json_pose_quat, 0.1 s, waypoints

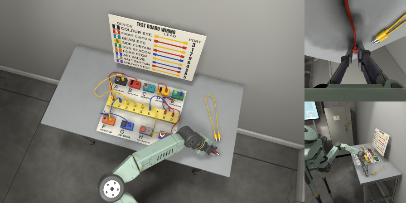R 698 -23 883, 13 -62 -78, 93 -20 31, 13. Base. Camera 437 179 2020, 31 15 -94, 42 -91 -1
{"arm": {"position": [0.698, -0.023, 0.883], "rotation": [0.305, 0.763, 0.554, -0.136], "gripper": 0.013}, "base": [0.000, 0.000, 0.000]}

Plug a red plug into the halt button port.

{"arm": {"position": [0.697, -0.023, 0.888], "rotation": [0.304, 0.763, 0.555, -0.134], "gripper": 0.008}}
